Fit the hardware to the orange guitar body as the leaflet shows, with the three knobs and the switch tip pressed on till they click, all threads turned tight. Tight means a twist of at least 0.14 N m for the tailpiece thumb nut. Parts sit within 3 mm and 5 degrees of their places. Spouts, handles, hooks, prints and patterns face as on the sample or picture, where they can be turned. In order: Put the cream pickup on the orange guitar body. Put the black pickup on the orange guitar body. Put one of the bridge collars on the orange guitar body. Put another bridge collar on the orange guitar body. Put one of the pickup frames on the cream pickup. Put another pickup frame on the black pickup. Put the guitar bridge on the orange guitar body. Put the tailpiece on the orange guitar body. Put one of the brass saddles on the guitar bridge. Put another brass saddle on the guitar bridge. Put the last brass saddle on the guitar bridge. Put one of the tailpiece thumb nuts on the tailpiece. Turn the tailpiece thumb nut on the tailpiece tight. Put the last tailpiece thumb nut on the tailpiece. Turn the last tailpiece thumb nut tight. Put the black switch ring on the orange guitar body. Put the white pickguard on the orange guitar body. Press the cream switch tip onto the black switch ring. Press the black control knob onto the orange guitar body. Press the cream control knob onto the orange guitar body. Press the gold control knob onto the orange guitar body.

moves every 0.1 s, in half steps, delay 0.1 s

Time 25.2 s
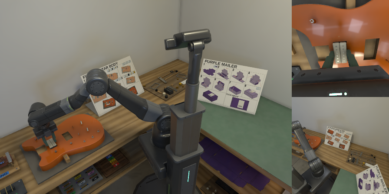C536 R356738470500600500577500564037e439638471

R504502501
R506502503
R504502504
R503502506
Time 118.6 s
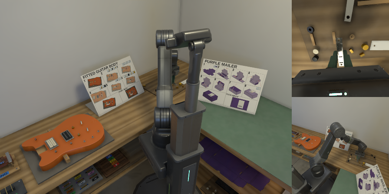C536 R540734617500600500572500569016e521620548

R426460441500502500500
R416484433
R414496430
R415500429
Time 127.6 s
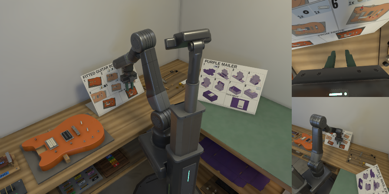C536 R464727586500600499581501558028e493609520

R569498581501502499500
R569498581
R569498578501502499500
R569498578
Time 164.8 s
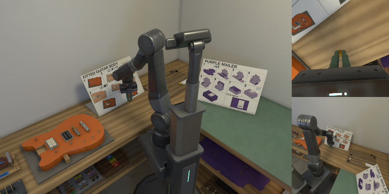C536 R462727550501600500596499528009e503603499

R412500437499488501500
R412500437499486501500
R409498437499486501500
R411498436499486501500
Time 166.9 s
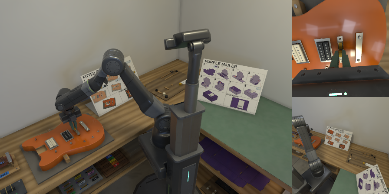C536 R385733494500600500577500564009e459619484

R503500503
R504500504
hold
R503500500
hold
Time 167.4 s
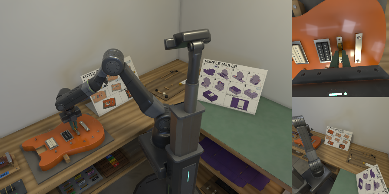C536 R385733495500600500577500564009e459619484

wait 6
R503498500
R503496500
hold
hold
hold
R503500500
R503504500500498500500
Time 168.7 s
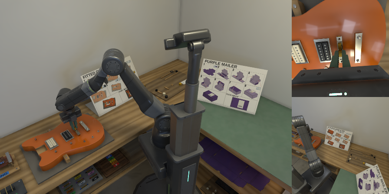C536 R385733494500600500577500564009e459619484

R504506499
R503508500
R503508500
R501508499
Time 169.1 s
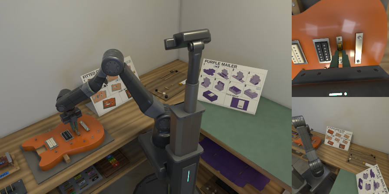C536 R385735494500600500576500565009e458620484

R501506499
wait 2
R501502501500500500510
R501502501500500500508
hold
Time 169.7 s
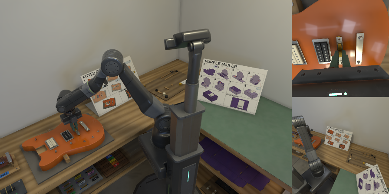C536 R385735494500600500576500564009e458620483

hold
R503488500
R503464500
R503452500
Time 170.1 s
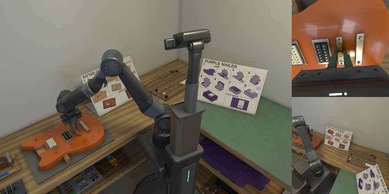C536 R385735494500600500576500564017e458620483

R503464503
R507480510500498500500
R521492524501496501500
R540496545503492503500
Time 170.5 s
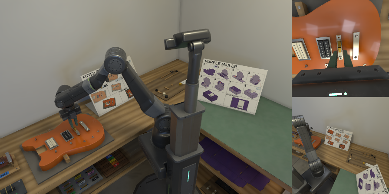C536 R386728495500600500576500565017e462617484

R558498563501488504500
R569498575501486504500
R576498576501486504500
R579498574503486503500
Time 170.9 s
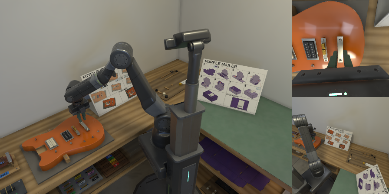C536 R397727508497600501571501571017e470613489

R581500572503486503500
R581500569503484503500
R582498568504484504500
R582498568504486504500
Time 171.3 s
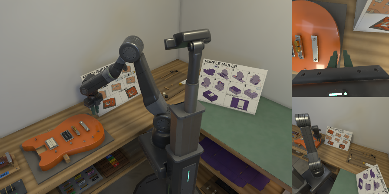C536 R414727524494600502562502579017e482608495

R585498568501486504500
R585498568501486504500
R582498568503486503500
R582500568503486503500
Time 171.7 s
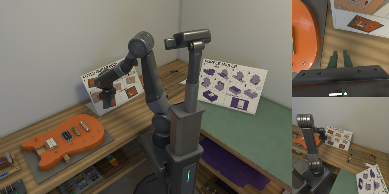C536 R432727539490599502553504585017e493605498

R581500569503486503500
R579498571503486503500
R576498574504486504500
R573498576504486504500
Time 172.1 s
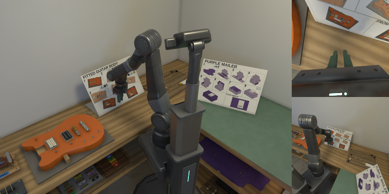C536 R450727554487599502543504590017e500604501

R572498578503484503500
R571500582503484503500
R566500586503486503500
R561498589503486503500
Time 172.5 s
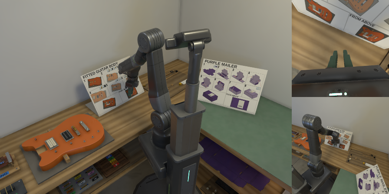C536 R466727571483598502532503595017e503605508

R556500590503486503500
R551500593503486503500
R546500594503486503500
R541498597503486503500
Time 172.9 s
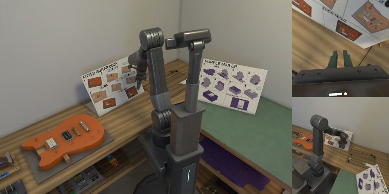C536 R478727591480598502521503598017e503608521

R536498598503484503500
R532504600504484504500
R525514601504486504500
R519528595503488503500
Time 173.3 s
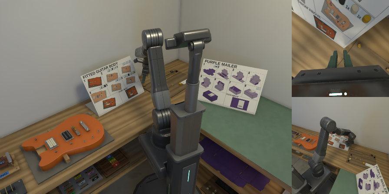C536 R487727613477597501510501600017e505614537

R514546575503490503500
R507552551503492503500
R504538524
R500518506
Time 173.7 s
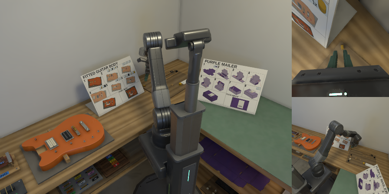C536 R490736630474597500501500600017e505625554

R499506499
hold
hold
hold
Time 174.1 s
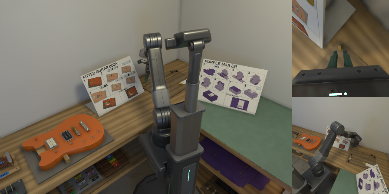C536 R490739631474597500501500600017e504627556

hold
hold
R499496496
hold
R499498496
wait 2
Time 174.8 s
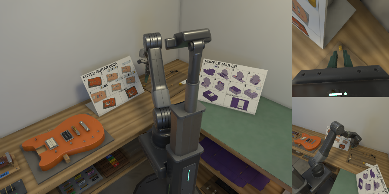C536 R490739631474597500501500600017e504626555

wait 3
R499502499
R497508497
R494520497
R490530498
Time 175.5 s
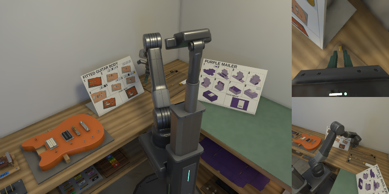C536 R489740631474597500501500600017e504627556

R490536498
R492534497
R493522498
R496510499
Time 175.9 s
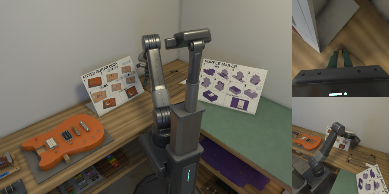C536 R487748631474597500501500600017e502630559

R499504499
hold
hold
R500498497
R500498497500498500483
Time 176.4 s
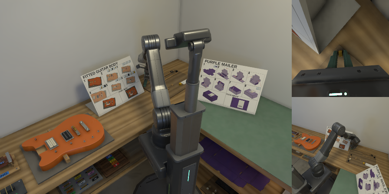C536 R487749631474597500501500600017e502631560

hold
R500498500500500500500
hold
R500498497
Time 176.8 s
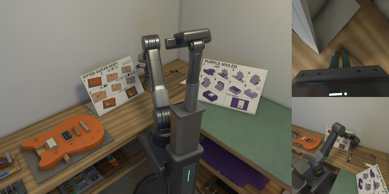C536 R487749631474597500501500600009e502631560

hold
R500496497
R500486497
R500470497
R500440497
